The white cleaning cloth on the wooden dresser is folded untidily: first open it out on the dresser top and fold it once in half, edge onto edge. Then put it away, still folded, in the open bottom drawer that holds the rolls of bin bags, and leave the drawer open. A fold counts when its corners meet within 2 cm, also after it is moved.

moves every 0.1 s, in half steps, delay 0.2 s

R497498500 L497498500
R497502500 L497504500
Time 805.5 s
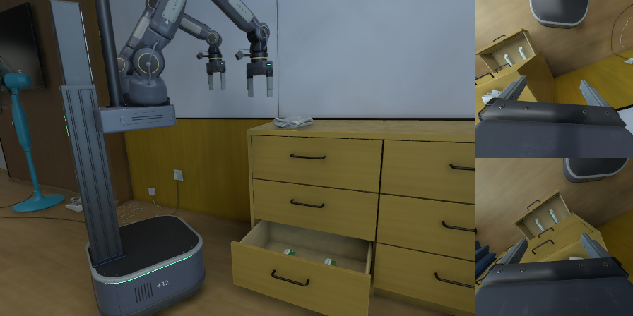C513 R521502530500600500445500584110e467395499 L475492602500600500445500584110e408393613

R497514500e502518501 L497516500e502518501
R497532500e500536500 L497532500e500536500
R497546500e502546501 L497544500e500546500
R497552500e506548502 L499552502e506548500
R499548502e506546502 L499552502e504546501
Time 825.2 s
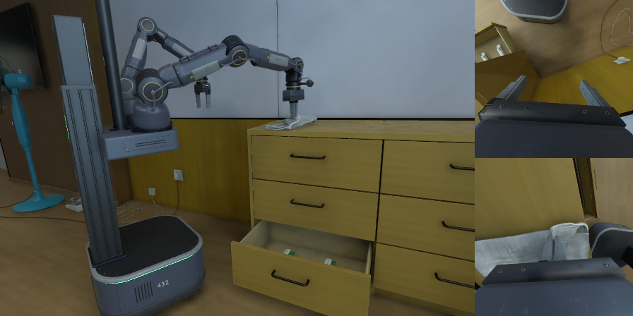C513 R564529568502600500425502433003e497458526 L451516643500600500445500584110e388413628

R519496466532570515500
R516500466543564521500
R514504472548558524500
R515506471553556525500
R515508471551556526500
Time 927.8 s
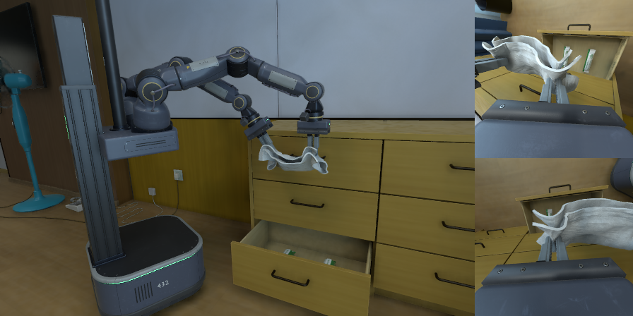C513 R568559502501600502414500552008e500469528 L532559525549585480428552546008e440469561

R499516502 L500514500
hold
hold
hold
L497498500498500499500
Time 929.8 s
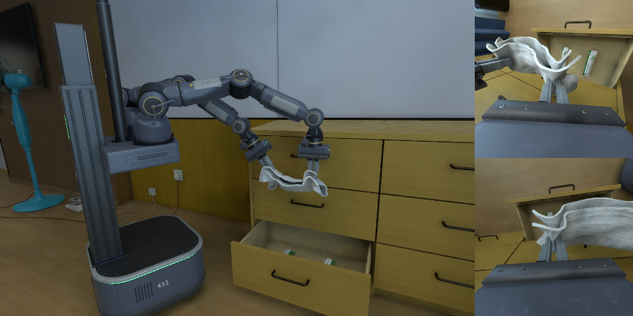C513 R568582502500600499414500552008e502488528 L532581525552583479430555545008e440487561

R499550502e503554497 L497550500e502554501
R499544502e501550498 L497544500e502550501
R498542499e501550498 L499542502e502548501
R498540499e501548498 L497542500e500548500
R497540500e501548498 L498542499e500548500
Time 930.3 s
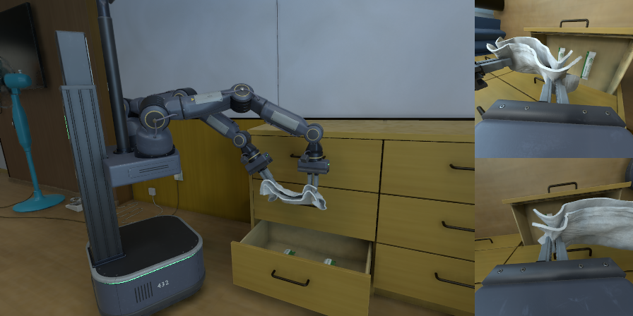C513 R568596502500600499414501552008e502502527 L532595525552583479430556545008e441500561

R499540502e501548498 L498540499e500548500
R499544502e501552498 L499544502e502550501
R497544500e501550498 L499544502e502550501
R497546500e501552498 L497546500e502552501
R500546500e501552498 L498546499e500552500
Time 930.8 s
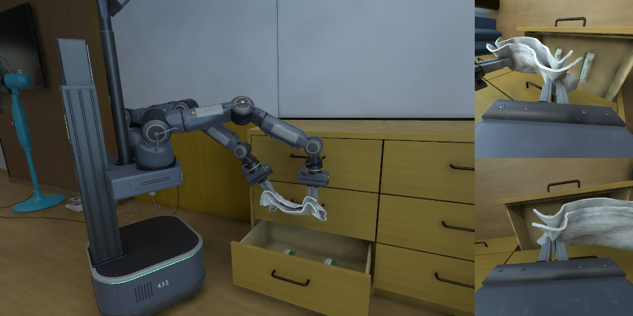C513 R568608502500600499414500552008e502514527 L532607525552583479430555545008e441513560

R500542500e501548498 L500540500e500548500
R497538500e501544498 L499538502e502544501
R497540500e501546498 L497540500e502546501
R500542500e501550498 L497544500e502550501
R500540500e501548498 L500542500e500548500
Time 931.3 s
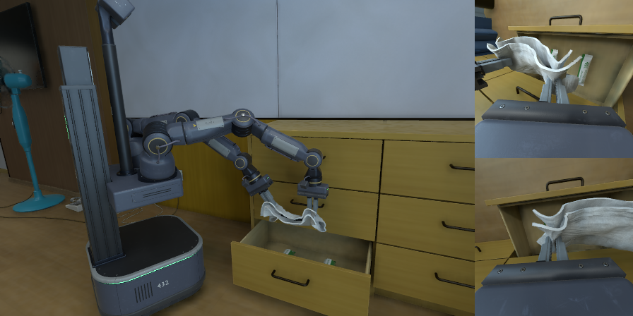C513 R568621502500600499414501552008e502526527 L532619525552583479430555545008e441525560

R497538500e501544498 L500538500e500544500
R497540500e501546498 L497540500e502546501
R499544502e501550498 L497544500e502548501
R500542500e501550498 L499542502e502548501
R498540499e501548498 L500540500e500548500
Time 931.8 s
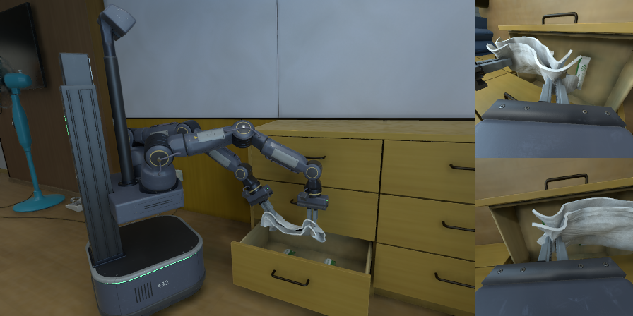C513 R568632502500600499414501552008e502538527 L532631525552583479430555545008e441537560

R498542499e501550498 L500544500e500550500
R499544502e501550498 L498546499e502550501
R499542502e501548498 L497542500e502546501
R500540500e501548498 L499540502e500546500
R498542499e501548498 L500540500e500548500
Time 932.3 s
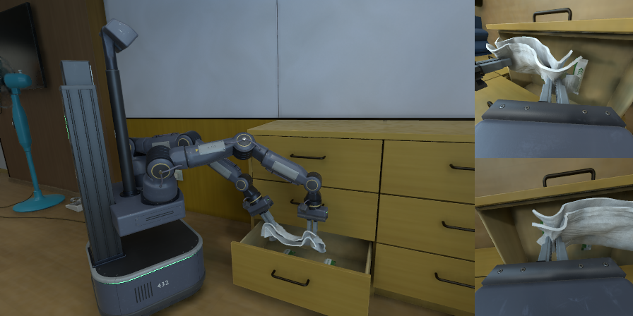C513 R568645502500600499414500552008e502550527 L532643525552583479430555545008e441549561

R497542500e501548498 L500542500e502548501
R499544502e501550498 L498544499e502550501
R500542500e501548498 L499542502e502548501
R498542499e501550498 L499542502e500546500
R498534499e500542500 L500534500e500540500
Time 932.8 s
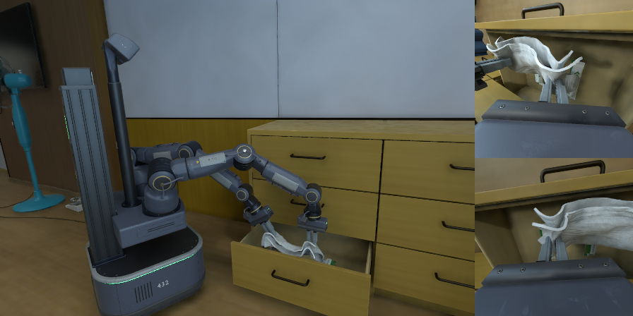C513 R568656502500600499414501552008e502562527 L532655525552583479430555545008e441561561

R499526502e500536500 L498526499e500534500
R499522502e500530500 L498522499e500528500
R499514502e500522500 L499516502e503520500
R500506500 L500506500e504514501
hold
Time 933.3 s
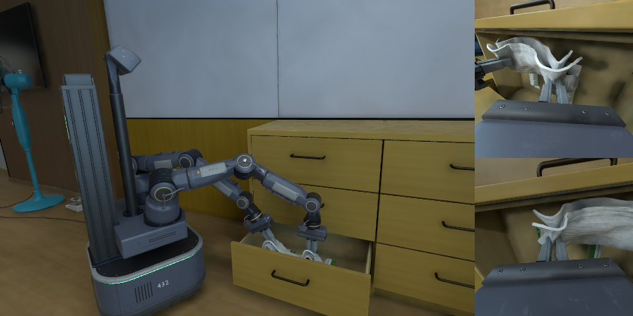C513 R568665502500600499414500552008e502572528 L532663525552583479430555545008e440570560

hold
L499500502
hold
hold
hold
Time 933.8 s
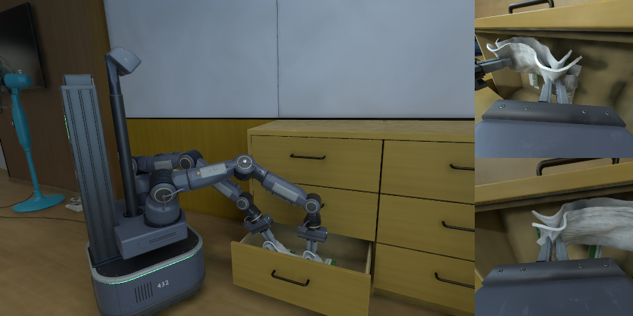C513 R568666502500600499414501552008e502573528 L532664525552583479430555545008e441572561

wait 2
R500498500501500498500 L500498500
R503498508505500497500 L503498505504498498500
R508498515511500494500 L508498512508498497500
R514500523518500489500 L511502520510496495500
R519504530522500487500 L516506527511496494500
R521510537525500487500 L519514530512496492500
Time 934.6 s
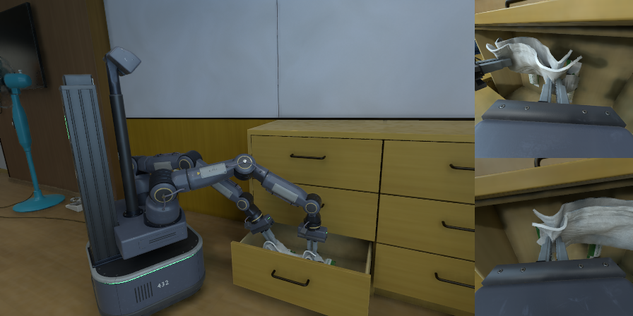C513 R569666504503600505414500551008e502573527 L533664527553583483430554546008e440572559

R521514537522500487500 L518520529511496494500
R521524534520500489500 L517532526507498492500
R516534524515500492500 L514542520
R505542510504500495500 L506548508496502499500
R497542492492500501500 L500542494489504501500
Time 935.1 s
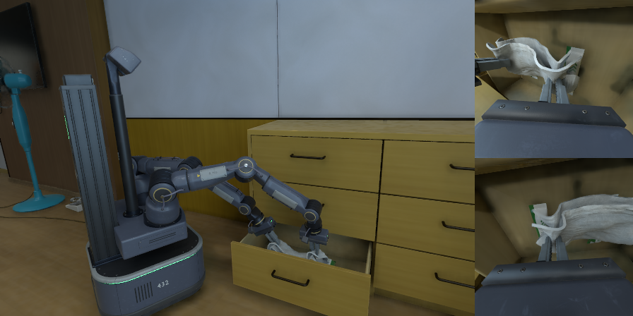C513 R575671513513596524414499551008e503574522 L538671534558581492431554549008e440580558

R489542480482502505500 L492540485482506505500
R484540470476502509500 L490536481478508507500
R484534473475500510500 L490530481479508508500
R486526477478500510500 L492520482481506507500
R489516482482502505500 L493512486485504505500
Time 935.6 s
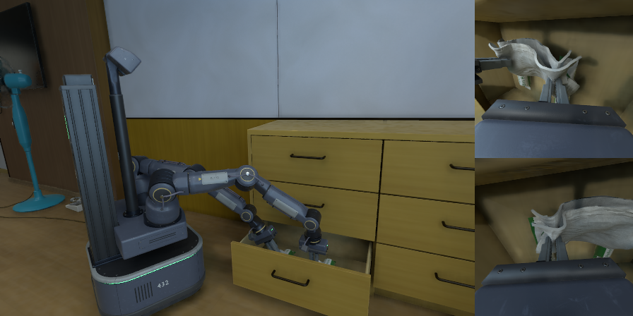C513 R573682509510599513414502552008e503584523 L537682532554581478431557545008e443591565

R493510486487502502500 L495506493489502504500
R497502492493500502500
R497500497 L498500499
hold
hold
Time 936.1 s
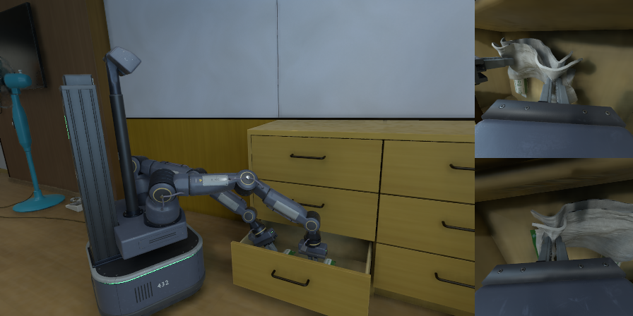C513 R571686506505600501414504552008e503589525 L536685529550581469430558541008e444596571

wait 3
R501498498
hold
hold
L500498500
hold
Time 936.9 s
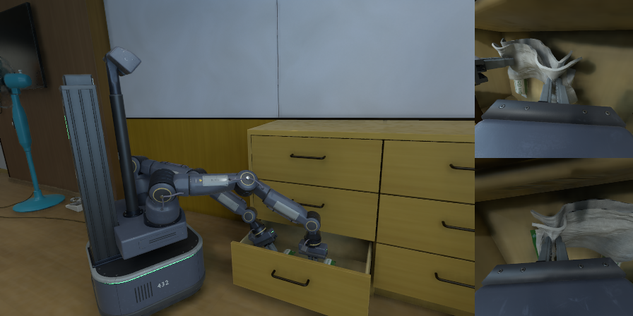C513 R571686506505600501414503552008e503590525 L536685529550581469430558541008e444596570

R500498500500500500527 L500498500500502500528
hold
L500498500500500500500
hold
hold
